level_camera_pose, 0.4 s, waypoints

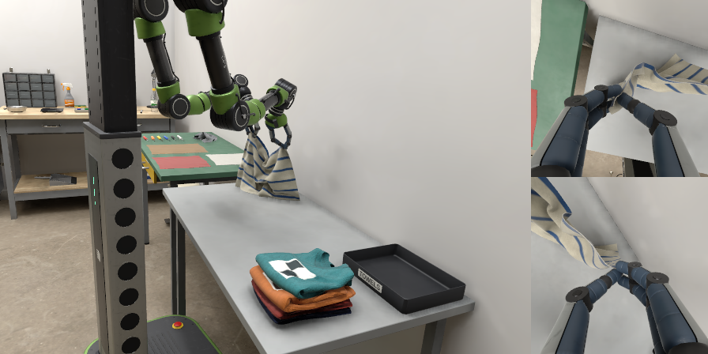R 95 315 1660, 36 90 24, 93 -35 -12, 0, tips 0 -6 146, 12 3 148, -12 3 147. L -39 310 1832, 17 98 12, 56 0 -83, 0, tips 0 5 143, 12 -5 145, -12 -6 145. Base. Camera 1372, 1 27 96, 100 -5 0
R524579665536590524593465488000t500500500i500500500m500500500 L490578708517598512556500417000t500500500i500500500m500500500 B500500500

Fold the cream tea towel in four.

Rt500515493i500486494m500488495 L490577708t500493497i500507497m500506498
